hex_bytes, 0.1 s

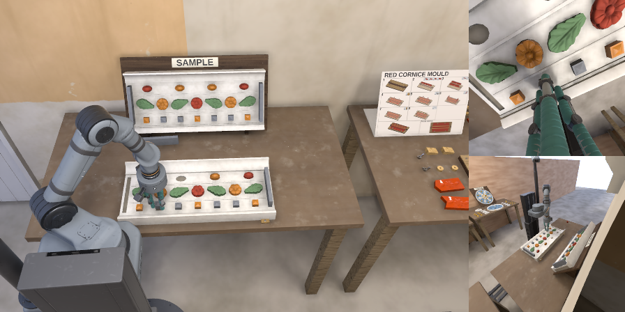R -271 1253 814, 0 100 0, 95 0 31, 27. Base. Camera 1314, 1 76 64, 100 -2 0

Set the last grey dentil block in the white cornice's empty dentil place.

7F880280E800800800D94800800800
